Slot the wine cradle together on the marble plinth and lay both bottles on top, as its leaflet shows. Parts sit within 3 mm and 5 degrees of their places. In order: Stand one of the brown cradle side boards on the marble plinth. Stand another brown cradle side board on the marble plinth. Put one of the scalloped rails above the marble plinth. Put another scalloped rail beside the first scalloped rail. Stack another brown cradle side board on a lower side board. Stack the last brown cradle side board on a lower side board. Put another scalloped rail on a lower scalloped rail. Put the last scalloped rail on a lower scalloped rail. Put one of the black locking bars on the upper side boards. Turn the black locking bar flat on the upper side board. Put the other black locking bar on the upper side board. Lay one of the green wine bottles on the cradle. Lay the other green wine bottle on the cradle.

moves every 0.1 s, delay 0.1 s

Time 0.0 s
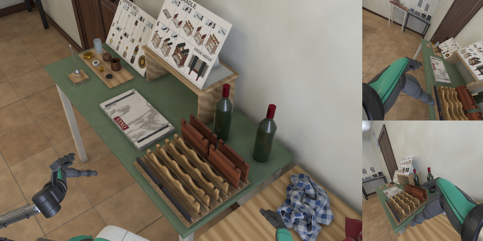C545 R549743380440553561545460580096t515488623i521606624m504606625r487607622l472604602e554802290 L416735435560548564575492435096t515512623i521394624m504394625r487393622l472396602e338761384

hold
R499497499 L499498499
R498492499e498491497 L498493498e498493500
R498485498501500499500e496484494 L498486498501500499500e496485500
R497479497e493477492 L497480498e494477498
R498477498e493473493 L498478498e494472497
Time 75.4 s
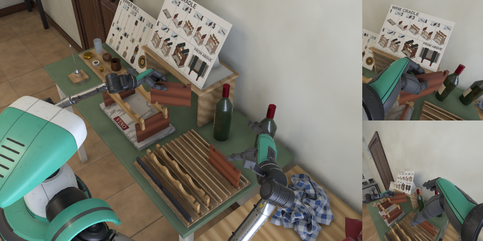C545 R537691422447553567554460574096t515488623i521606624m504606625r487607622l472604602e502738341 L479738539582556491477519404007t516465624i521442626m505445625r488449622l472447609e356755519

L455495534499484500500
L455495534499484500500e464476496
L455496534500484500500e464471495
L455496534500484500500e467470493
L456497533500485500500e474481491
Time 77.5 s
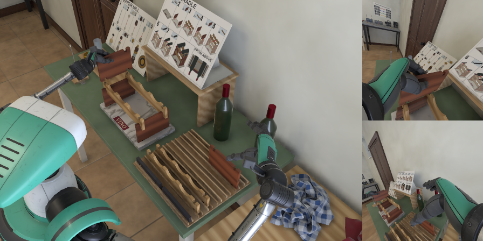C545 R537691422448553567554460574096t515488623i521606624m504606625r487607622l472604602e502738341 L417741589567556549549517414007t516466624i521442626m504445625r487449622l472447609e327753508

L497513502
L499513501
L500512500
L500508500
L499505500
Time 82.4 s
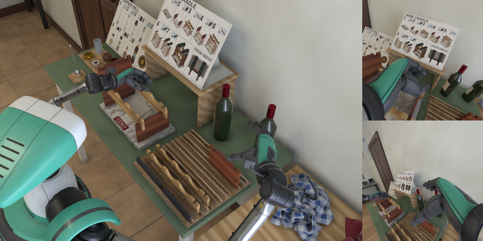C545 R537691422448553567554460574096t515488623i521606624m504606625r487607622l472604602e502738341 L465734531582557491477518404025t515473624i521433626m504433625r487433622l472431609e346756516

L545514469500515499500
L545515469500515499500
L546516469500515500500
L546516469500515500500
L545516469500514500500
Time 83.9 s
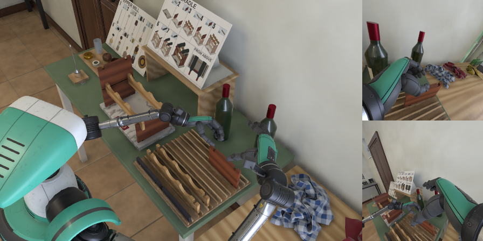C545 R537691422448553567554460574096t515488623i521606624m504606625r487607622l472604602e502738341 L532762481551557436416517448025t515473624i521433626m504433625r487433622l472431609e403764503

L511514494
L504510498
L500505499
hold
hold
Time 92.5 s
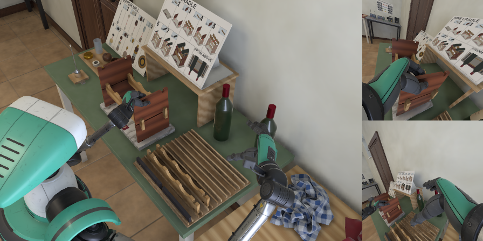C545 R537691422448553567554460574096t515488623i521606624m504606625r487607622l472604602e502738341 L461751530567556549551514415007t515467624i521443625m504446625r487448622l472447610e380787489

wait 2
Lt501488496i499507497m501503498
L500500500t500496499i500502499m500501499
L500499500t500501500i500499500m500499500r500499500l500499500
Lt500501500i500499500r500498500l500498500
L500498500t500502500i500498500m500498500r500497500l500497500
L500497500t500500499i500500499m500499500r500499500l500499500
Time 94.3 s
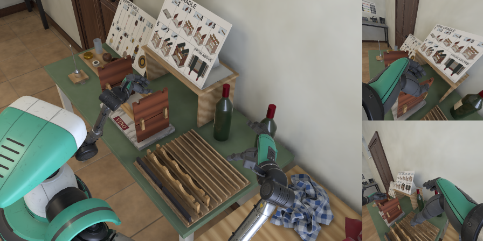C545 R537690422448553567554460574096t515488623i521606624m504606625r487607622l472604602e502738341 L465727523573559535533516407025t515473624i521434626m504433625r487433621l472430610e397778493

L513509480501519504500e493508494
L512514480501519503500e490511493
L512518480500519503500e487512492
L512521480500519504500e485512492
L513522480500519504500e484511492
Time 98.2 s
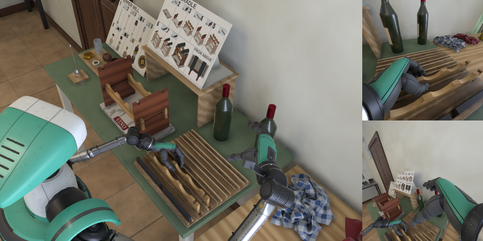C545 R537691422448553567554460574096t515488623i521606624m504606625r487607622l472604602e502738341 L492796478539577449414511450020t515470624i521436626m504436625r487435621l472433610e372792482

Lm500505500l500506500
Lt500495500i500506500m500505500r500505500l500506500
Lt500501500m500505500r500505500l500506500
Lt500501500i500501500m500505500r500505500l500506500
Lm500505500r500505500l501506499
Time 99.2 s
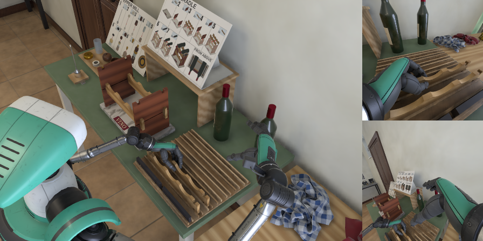C545 R537691422448553567554460574096t515488623i521606624m504606625r487607622l472604602e502738341 L492796478539577449414511450007t515466624i521443626m504445625r488448622l473448609e372792482

Lr500504498
hold
hold
L500494499
L500487499
L500480500
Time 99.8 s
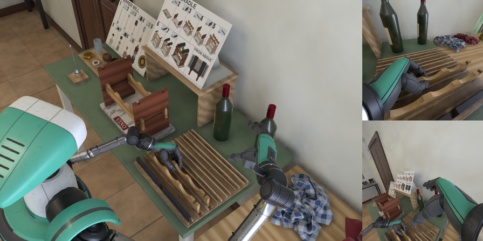C545 R537691422448553567554460574096t515488623i521606624m504606625r487607622l472604602e502738341 L492796478539577449414511450007t516466624i522444626m504445625r487448622l473448609e372792482

L499475501
L499469501
L499463501
L499455503
L498449506
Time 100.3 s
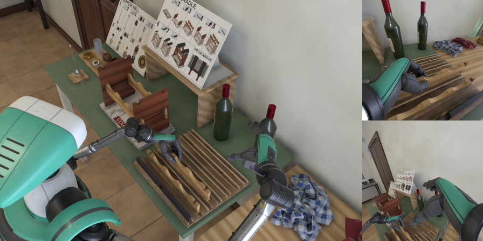C545 R537691422448553567554460574096t515488623i521606624m504606625r487607622l472604602e502738341 L492782479539577449414511450007t516467625i522444626m504446625r487449622l473448609e377790485

L496446511
L493446514500501499500
L492447517
L491449521
L489451525499500499500
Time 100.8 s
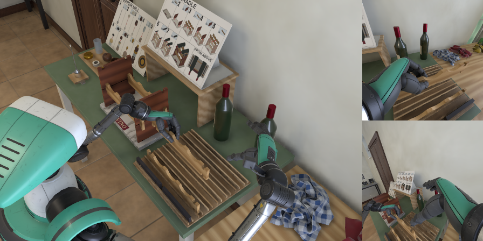C545 R537691422448553567554460574096t515488623i521606624m504606625r487607622l472604602e502738341 L489755485540577449414512450007t516467625i522444626m504446625r487449621l473448609e388781495

L487453527
L486455530
L485457533499501499500
L484460536
L483463538499500499500
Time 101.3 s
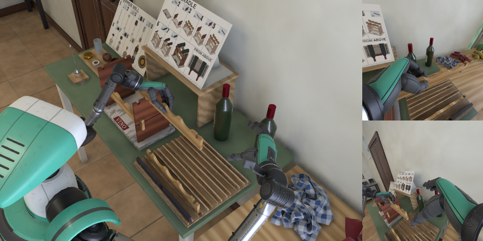C545 R537691422448553567554460574096t515488623i521606624m504606625r487607622l472604602e502738341 L484733498540576449414512450007t516467625i522444626m504446625r487449621l473448609e395768505

L482466540499500499500
L481469542
L480472544499500499500
L480475545499500499500
L480479547499500499500
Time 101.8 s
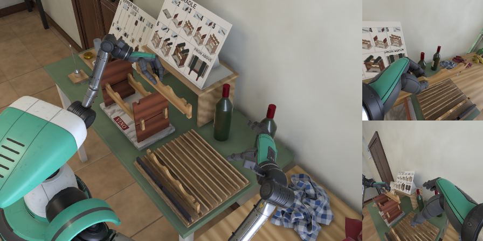C545 R537691422448553567554460574096t515488623i521606624m504606625r487607622l472604602e502738341 L475715519541575447414512451007t516467625i522444626m504446625r487449621l473448609e395754514

L479483548499500499500
L478487549
L478491549500500498500
L478497549
L478503549499500499500
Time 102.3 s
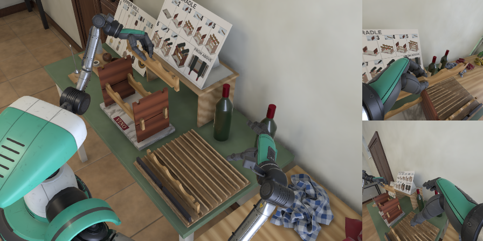C545 R537691422448553567554460574096t515488623i521606624m504606625r487607622l472604602e502738341 L464706545541573445414512451007t516467625i522444626m504446625r487449621l473448609e391740521

L478511548499500499500
L480520546
L484530539500500499500
L487537530
L492538519
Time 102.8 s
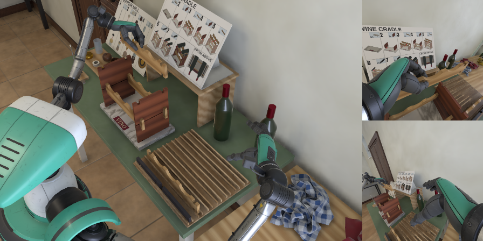C545 R537691422448553567554460574096t515488623i521606624m504606625r487607622l472604602e502738341 L453713571542571444413513452007t516467625i522444626m504446625r487449621l473448609e386729524

L496533510
L499524503
L500515500
hold
L499501500
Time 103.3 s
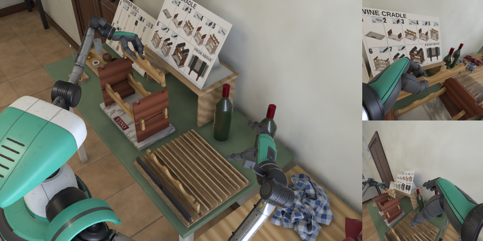C545 R537691422448553567554460574096t515488623i521606624m504606625r487607622l472604602e502738341 L451729577542571444413514452007t516467625i522444626m504446625r487449621l473448609e383736524

hold
hold
hold
L501507501501499503500
L502515503502499506500
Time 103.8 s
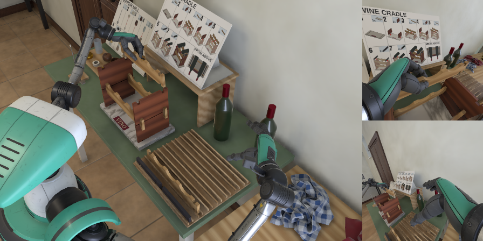C545 R537691422448553567554460574096t515488623i521606624m504606625r487607622l472604602e502738341 L451729577542571444413513452007t516467625i522444626m504446625r487449621l473448609e383736524

L501518503
L500514501500500502500
L500511500
L500507500
L500505500
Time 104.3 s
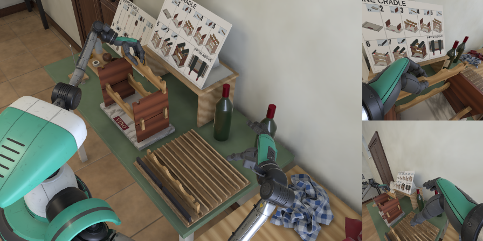C545 R537691422448553567554460574096t515488623i521606624m504606625r487607622l472604602e502738341 L451737578538575445413509451007t516467625i522444626m504446625r487449621l473448609e383738523

L500504500
L499503499
L498502499500499500500
L499502500
L500504500500500500500
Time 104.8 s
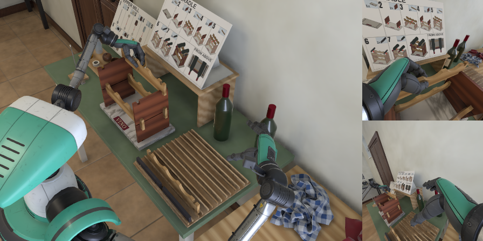C545 R537691422448553567554460574096t515488623i521606624m504606625r487607622l472604602e502738341 L451739578539575446413509451007t516467625i522444626m504446625r487449621l473448609e382740523

L501505500500501500500
L500505500
L500505500
L499504500
hold
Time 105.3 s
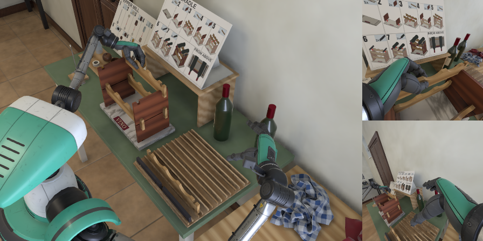C545 R537691422448553567554460574096t515488623i521606624m504606625r487607622l472604602e502738341 L451742578538575446413509451007t516467625i522444626m504446625r487449622l473448609e382741523

L500501500
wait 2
Lt499491497i499505498m500501499r501502499
L500500500t499500500i500500501m500501500r500501500
L500499500t500501500i500499500m500499500r500499500l500499500
Lt500501500i500499500m500498500r500498500l500498500
L500499500t500502500i500498499m500497500r500497500l500497500
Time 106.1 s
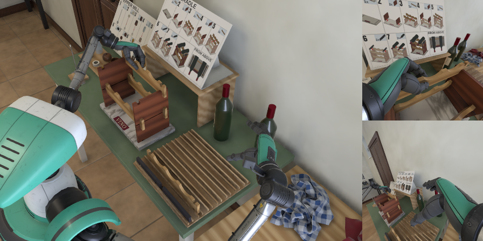C545 R537691422448553567554460574096t515488623i521606624m504606625r487607622l472604602e502738341 L451742578538575446413509451010t516469625i522442626m504445625r487448622l473447609e382741523

L499497500t500499500i500500499m500501500r500500499l500499500
L498493502t500504500i500494500m500494500r500494500l500494500
L496487504t500506499i500492500m500490500r500487500l500487500
L496477504t499505499
L497467501t499501500r500492500l500492500
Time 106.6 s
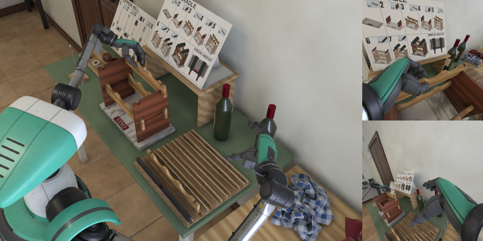C545 R537691422448553567554460574096t515488623i521606624m504606625r487607622l472604602e502738341 L450739579538575445413509451022t516473624i522436625m504436625r487438621l472437609e382739523

L499458493l500496500
L502454482i499499500
L507462468
L511475457
L514490450500500500500
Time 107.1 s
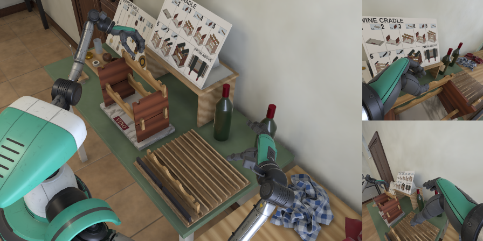C545 R537690422448553567554460574096t515488623i521606624m504606625r487607622l472604602e502738341 L451719570538575446413509451025t515473625i521433625m504433625r487433621l472431609e384733524

L515500447
L516507447500500501500e498535490
L516512449e490530492
L516517450e489529491
L515520450
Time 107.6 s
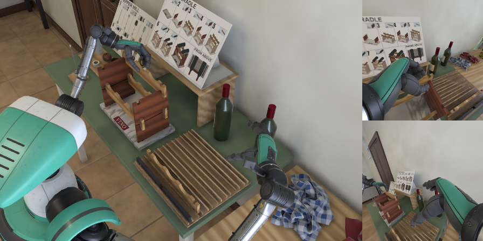C545 R537691422447553567554460574096t515488623i521606624m504606625r487607622l472604602e502738342 L459720546538576448414509450025t515473625i521433625m504433625r487433621l472431609e383751520

L516522450
L516524452500500500500
L516526453
L515527454500500501500
L514529455
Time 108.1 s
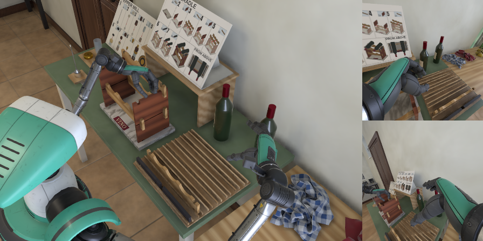C545 R537691422447553567554460574096t515488623i521606624m504606625r487607622l472604602e502738342 L467733517539576448414509450025t515473625i521433625m504433625r487433621l472431609e381766512

L514530455
L514532456
L514533458
L513535459500500501500
L513536460
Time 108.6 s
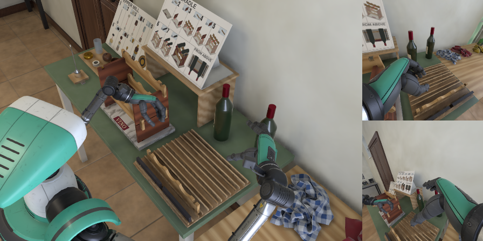C545 R537691422448553567554460574096t515488623i521606624m504606625r487607622l472604602e502738341 L474750494538576448414509450025t515473625i521433625m504433625r487433621l472431609e378778502

L513538462
L512540464501500500500
L510542468
L508543473
L506540481
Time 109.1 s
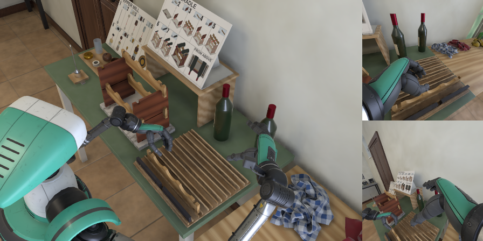C545 R537691422448553567554460574096t515488623i521606624m504606625r487607622l472604602e502738341 L480768477538577448414509450025t515473625i521433625m504433625r487433621l472431609e373787491

L504534488
L501524495
L500515499
L500507500
hold
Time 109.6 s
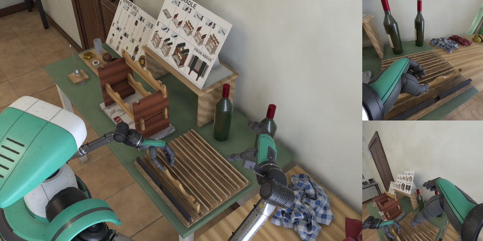C545 R537691422448553567554460574096t515488623i521606624m504606625r487607622l472604602e502738341 L482784471538577448414509450025t515473625i521433625m504433625r487433621l472431609e367791485

hold
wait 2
L500506501501500499500
L501513501501499498500t500498500r500501500l500501500
L500522501t500499500i500502500m500501500
L500526500500500499500t500498500i500503500m500502500r500502500l500502500
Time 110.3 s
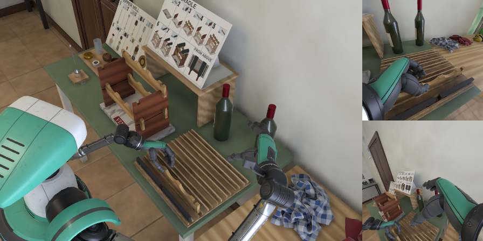C545 R537691422448553567554460574096t515488623i521606624m504606625r487607622l472604602e502738341 L482787471539577449414510450025t515473625i521433625m504433625r487433621l472431609e366791483

L500522500t500495499i500502500m500501500
L500515500t500499500i500501500m500502500
L500507501
hold
hold
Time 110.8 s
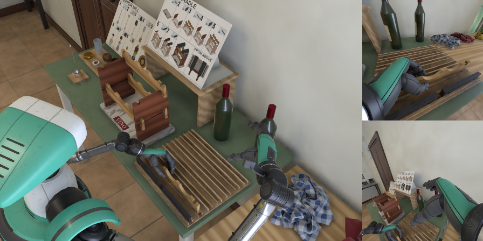C545 R537691422448553567554460574096t515488623i521606624m504606625r487607622l472604602e502738341 L482797471540576449414511450020t515470624i521435625m504436625r487435621l472433609e362792481

Lt500497500i500503500m500503500r500503500l500503500
Lt500495500i500505500m500505500r500505500l500505500
Lt500495500i500505500l500505500
Lt500495500i500505500m500505500r500505500l500505500
Li500505500m500505500r500505500l500505500
Lt500500499i500501500m500505500r500505500l500505500
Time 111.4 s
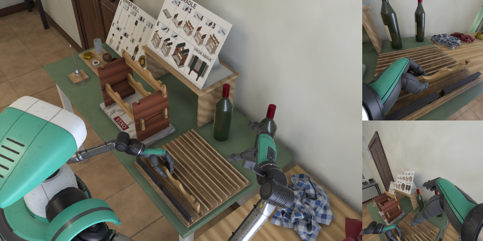C545 R537691422448553567554460574096t515488623i521606624m504606625r487607622l472604602e502738341 L482796471540576449414511450011t515466625i521440626m504441625r487440622l472439609e362792481

Lt500500499m500503500r500505500l500505500
Lt501490497i500505498m500501499r500505500l500505500
Lt501483495i500508497m500502498
Lt502479493i500510496m500503497
Li499510497m500504498r501504498
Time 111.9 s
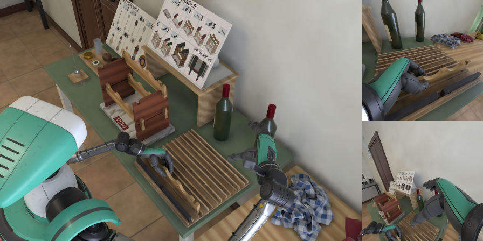C545 R537691422448553567554460574096t515488623i521606624m504606625r487607622l472604602e502738341 L482796471540576449414511450008t515466624i521442626m504444626r487447622l472446609e362792481

Lt501482494
Li499511496
hold
hold
L499493500
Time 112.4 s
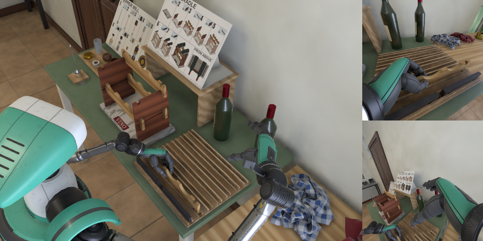C545 R537691422448553567554460574096t515488623i521606624m504606625r487607622l472604602e502738341 L482797471540576449414511450007t515465624i520442626m504444625r487447622l472447609e362792481

L500486500
L500479500
L500474500
L499466500
L499460501
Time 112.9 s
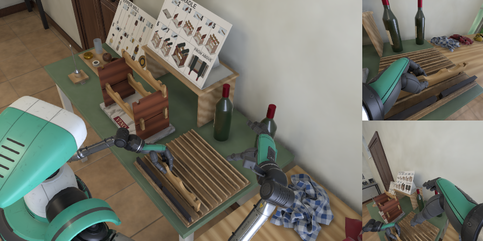C545 R537691422448553567554460574096t515488623i521606624m504606625r487607622l472604602e502738341 L482789471540576449414511450007t515465624i521442626m504444625r487447621l472447609e364792483

L497452504
L495446507
L493443511
L491443514
L488445517499501499500e525482519
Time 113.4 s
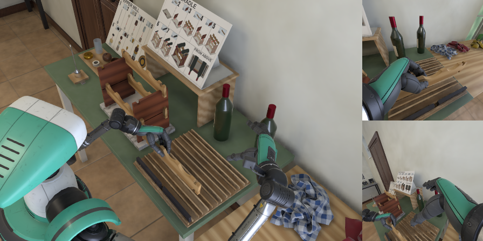C545 R537691422448553567554460574096t515488623i521606624m504606625r487607622l472604602e502738341 L480764474540577449414511449007t516465624i521442626m504444625r487448621l472447609e376787491

L486447521e522481519
L484450524
L482451528
L480454531499501499500
L478457533
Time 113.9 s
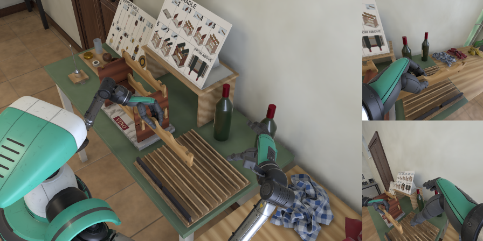C545 R537691422448553567554460574096t515488623i521606624m504606625r487607622l472604602e502738341 L473737486540576449414511450007t516465624i521442626m504444625r487448621l472447609e387775502

L476461536499500499500e492472526
L475463538499500499500e480468530
L473467540e476470526
L472470541499501499500t499482494r501502499e474472521
L471474543499501498500e473475517
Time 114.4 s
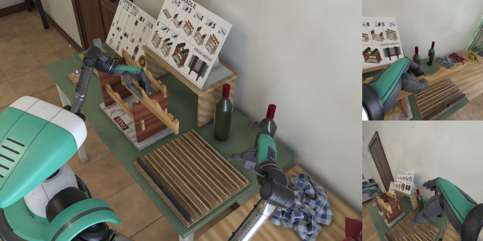C545 R537691422448553567554460574096t515488623i521606624m504606625r487607622l472604602e502738341 L462718503540575447414511450007t516465624i521442626m504444625r487448621l472447609e382760515

L471477545e477477514
L470483546499500499500e474479511
L469487547499500499500e476482508
L468493548499500499500e481487505
L468499548499500499500e480488504
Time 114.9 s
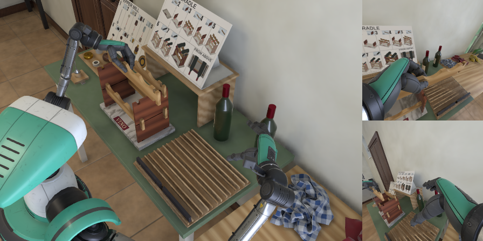C545 R537690422448553567554460574096t515488623i521606624m504606625r487607622l472604602e502738341 L445706529541573446414512451007t515465625i521442626m504444625r488447621l472447609e369748522

L470508547499500499500e475490502
L471517545e479495500
L475528538500501499500e484504497
L480537530500501499500e487513494
L487539520
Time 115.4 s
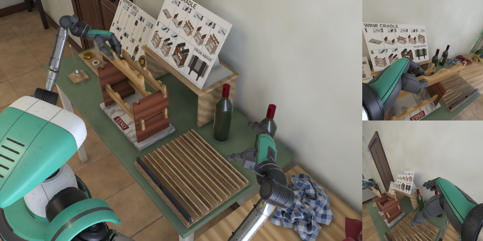C545 R537690422448553567554460574096t515488623i521606624m504606625r487607622l472604602e502738341 L430713553542571444413513452007t515465625i521442626m504444625r488447621l472447609e359745523

L494536510
L498525503
L499515500
L500507500
hold
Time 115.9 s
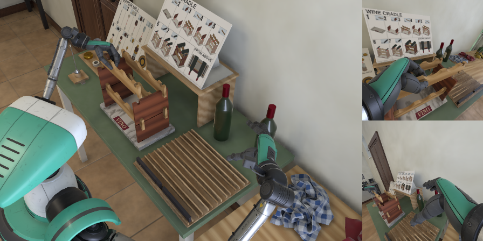C545 R537691422448553567554460574096t515488623i521606624m504606625r487607622l472604602e502738341 L426729559542571444413514452007t515465625i521442626m504444625r488447621l472447609e355753520

hold
hold
hold
L500508501500500502500
L500517502500501503500
L500519502
